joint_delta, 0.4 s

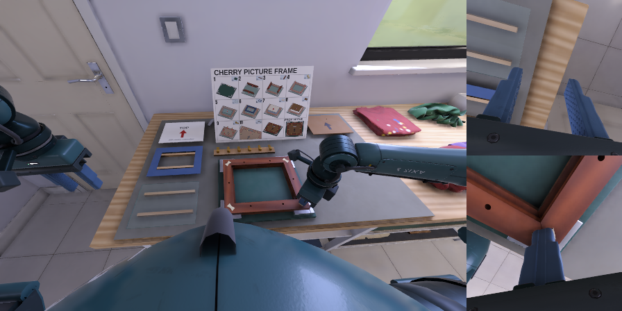R joints 75 66 -93 135 -106 83 25, 309 -234 879, 0 -1 -100, 71 -70 1, 0. L joints 100 83 -91 129 -84 96 -132, 327 333 1004, 0 0 -100, -4 100 0, 46. Torso joints 394. Base. Head -4 48. Camera 108 -5 1321, 67 -5 -74, -7 -100 0

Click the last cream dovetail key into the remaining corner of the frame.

R488496492491485489499500 L500497500497501501501500 T499 B500500500
